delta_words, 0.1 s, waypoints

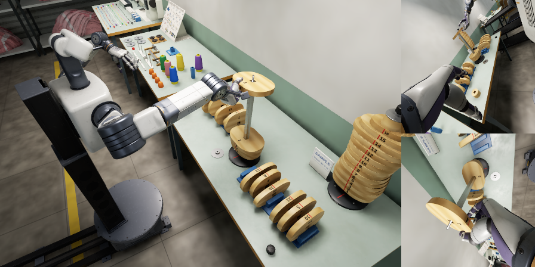R 126 531 821, 51 0 86, -1 100 0, 24, tips 15 20 124, 15 75 125, 6 43 74, -10 40 66, -22 39 59. L -459 664 1251, 30 94 -17, -82 34 46, 96, tips 15 12 123, 21 -106 124, 4 -106 125, -13 -107 122, -28 -104 102. Base. Camera 998, -4 69 72, 100 6 0

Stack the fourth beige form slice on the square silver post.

R right 2 away 2 ccw 17 close 1t500499500i500496500m500500500r500500500l500500500 L right 1 down 1 tipaway 0 B500500500
